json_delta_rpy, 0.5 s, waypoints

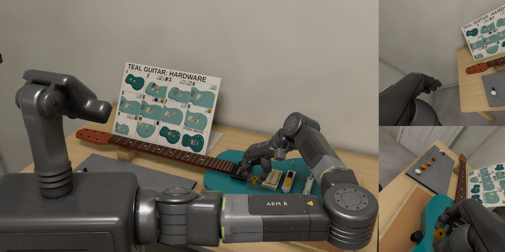R 352 -435 114, 1 1 -100, 50 86 1, 14, tips 15 32 124, 24 61 125, 6 62 125, -10 43 55, -22 42 51. L 388 268 461, 1 -1 -100, -100 0 -1, 96, tips 15 12 123, 21 -106 124, 4 -106 125, -13 -107 122, -28 -104 102. Base. Camera -529 -263 817, 86 2 -51, 1 -100 -2

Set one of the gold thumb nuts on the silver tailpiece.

{"right": {"position": {"x": -10.6, "y": -116.4, "z": -1.1}, "rotation": {"roll": 0.0, "pitch": 0.0, "yaw": 1.1}, "grip": 0.00, "thumb": {"thumb_x": 1.0, "thumb_y": 12.2, "thumb_z": -4.1}, "index": {"index_x": -1.2, "index_y": -6.1, "index_z": -1.9}, "middle": {"middle_x": 0.0, "middle_y": -6.0, "middle_z": -2.0}, "ring": {"ring_x": -0.1, "ring_y": 0.1, "ring_z": -0.3}, "little": {"little_x": 0.3, "little_y": 0.1, "little_z": 0.1}}, "left": {"position": {"x": 0.1, "y": -0.4, "z": -0.1}}}
